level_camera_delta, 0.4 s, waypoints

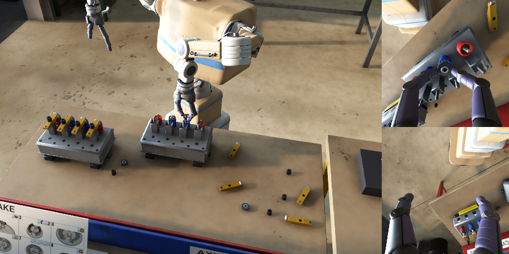R -399 844 1455, 0 100 0, 71 0 -70, 126, tips 0 -74 146, 0 74 147. L -14 976 1110, 0 100 0, 68 0 -74, 24, tips 0 20 146, 0 -21 146. Base. Camera 1142, 0 68 73, 100 -1 0

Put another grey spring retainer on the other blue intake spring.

R500500500500500500500t500500500i500500500 L499518500499500500485t500494499i500509498 B499500500
